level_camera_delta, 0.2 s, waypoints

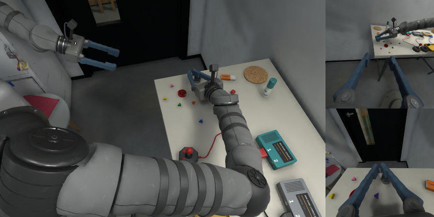R 87 694 622, -36 34 87, 92 0 38, 4. L -220 583 608, 91 41 -4, -4 0 -100, 60. Camera 727, -5 84 54, 100 5 0

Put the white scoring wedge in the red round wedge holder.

R460500458501502500496 L500500500500500499500
